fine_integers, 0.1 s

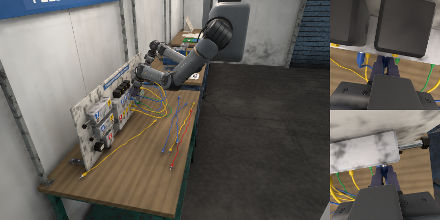R 569 -389 279, 37 -1 -93, 0 -100 1, 14. L 570 -80 199, 37 0 -93, 0 -100 0, 14. Base. Camera 32 1247 871, 20 -84 -49, -97 -22 -2
56931,-38874,27910,30752,18,5889,1437,57004,-8010,19884,30824,39,5872,1436,0,0,0

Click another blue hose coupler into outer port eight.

58596,-38527,28600,30703,150,6523,20,58917,-7657,20668,30717,232,6467,27,26,2,5
